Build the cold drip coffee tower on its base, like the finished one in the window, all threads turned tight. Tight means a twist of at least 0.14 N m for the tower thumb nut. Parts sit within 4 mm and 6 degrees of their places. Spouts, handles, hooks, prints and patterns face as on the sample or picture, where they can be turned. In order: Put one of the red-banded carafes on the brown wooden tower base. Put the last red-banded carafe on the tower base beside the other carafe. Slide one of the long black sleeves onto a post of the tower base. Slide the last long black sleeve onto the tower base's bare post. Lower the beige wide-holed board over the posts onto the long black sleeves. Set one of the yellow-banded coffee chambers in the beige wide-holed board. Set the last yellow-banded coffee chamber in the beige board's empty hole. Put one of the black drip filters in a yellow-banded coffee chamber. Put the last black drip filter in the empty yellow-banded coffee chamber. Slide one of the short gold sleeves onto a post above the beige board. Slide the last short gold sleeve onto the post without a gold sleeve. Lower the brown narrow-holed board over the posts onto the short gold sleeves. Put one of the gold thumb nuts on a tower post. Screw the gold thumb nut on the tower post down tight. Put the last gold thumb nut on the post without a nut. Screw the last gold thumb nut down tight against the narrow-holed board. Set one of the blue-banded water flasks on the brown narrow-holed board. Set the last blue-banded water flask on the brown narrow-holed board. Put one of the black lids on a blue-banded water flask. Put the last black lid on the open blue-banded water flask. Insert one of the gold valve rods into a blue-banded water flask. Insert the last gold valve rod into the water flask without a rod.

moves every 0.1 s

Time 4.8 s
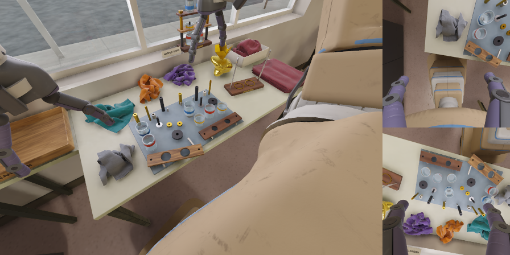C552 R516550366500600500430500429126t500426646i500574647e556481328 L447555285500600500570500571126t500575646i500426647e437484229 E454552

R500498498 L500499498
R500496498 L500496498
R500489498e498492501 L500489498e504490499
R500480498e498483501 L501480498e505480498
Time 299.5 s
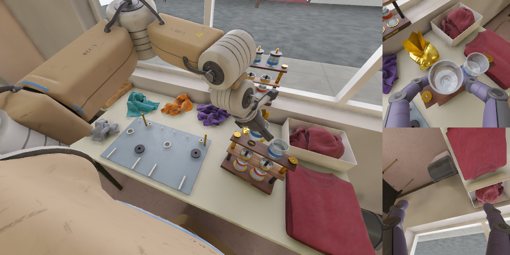C548 R653563254532591526437500578126t500426646i500574647e616493183 L557587327558577528544500410043t500530645i500470646e474520337 E536548

hold
hold
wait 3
L497499500
hold
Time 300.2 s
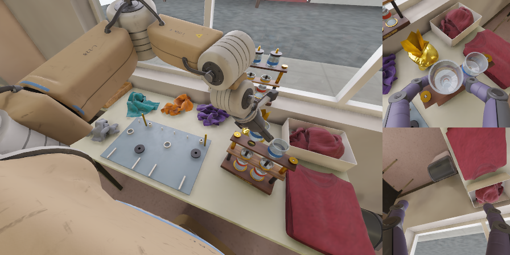C548 R653563254532591526437500578126t500426646i500574647e616493183 L556588326558577528544500410043t500530645i500470646e474520337 E536548

hold
L498498500
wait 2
L499503499
L499508499
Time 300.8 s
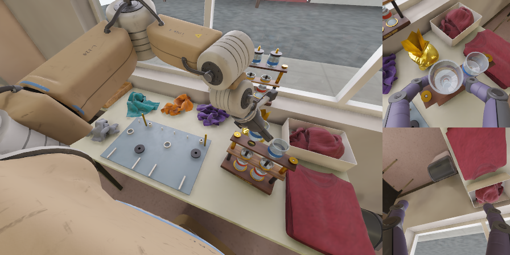C548 R653563254532591526437500578126t500426646i500574647e616493183 L556588327558577528544500410043t500530645i500470646e474521337 E536548

L499512500
L498514500
L498514500
L498512500
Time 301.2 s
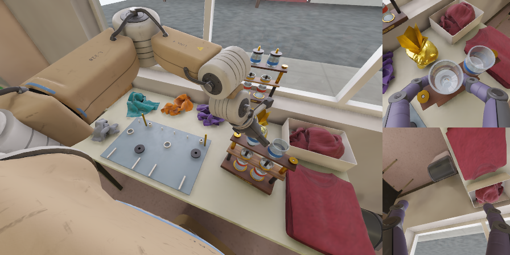C548 R653563254532591526437500578126t500426646i500574647e616493183 L556594327558577528544500410043t500530645i500470646e474525338 E536548

L498511499
L498511500
L499507500
L499503500
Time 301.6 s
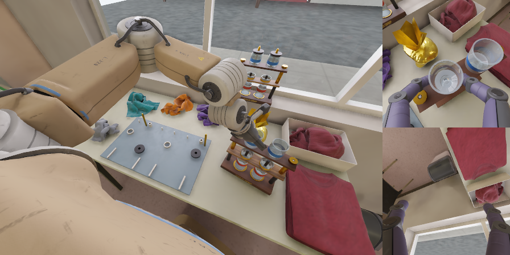C548 R653563254532591526437500578126t500426646i500574647e616493183 L556599327558577528544500410043t500530645i500470646e474529338 E536548

L499500499
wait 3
Lt500485497i500521495
Lt500494499i500508499
Lt500501500i500499500
Lt500503500i500498500
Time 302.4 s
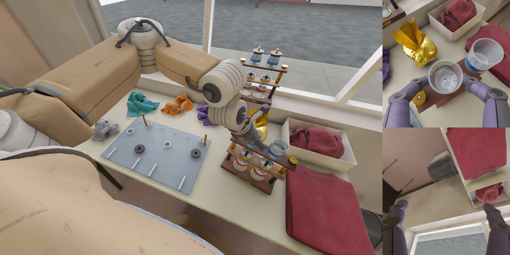C548 R653563254532591526437500578126t500426646i500574647e616493183 L556599327558577528544500410046t500531646i500468646e475529338 E536548

Lt500505500i500496500
Lt500507500i500493500
Lt500506500i500494500
Li500496500
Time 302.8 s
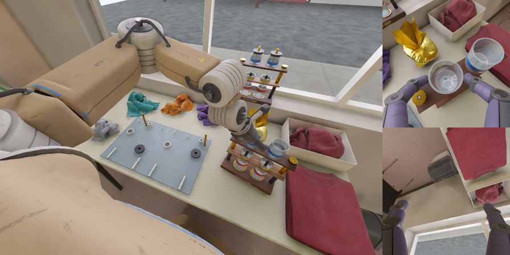C548 R653563254532591526437500578126t500426646i500574647e616493183 L556599327558577528544500410060t500538646i500462646e475529338 E536548

hold
L498493499
L498486500
L497474500
L495466501500499501500t500503500i500497500
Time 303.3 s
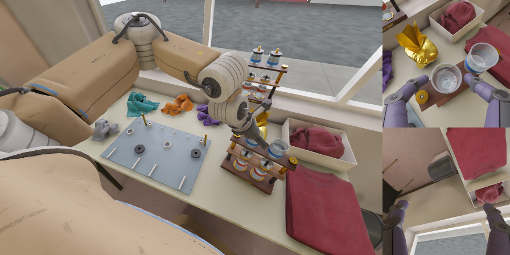C548 R653563254532591526437500578126t500426646i500574647e616493183 L556594327558577528544499410060t500539646i500462646e474525338 E536548

L487465505500497501500
L478473509499495502500i500498500
L467491514498492503500e480482502
L459508516498490504500e477487504
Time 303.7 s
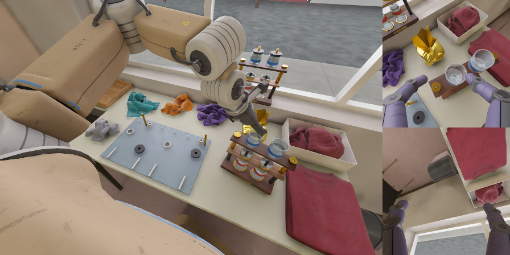C548 R653563254532591526437500578126t500426646i500574647e616493183 L548584331554579531550500413065t500541646i500460646e468516338 E536548

L457523516498489504500e479501507
L457532515498489504500e481513509
L461538512498491503500
L465542510498492503500
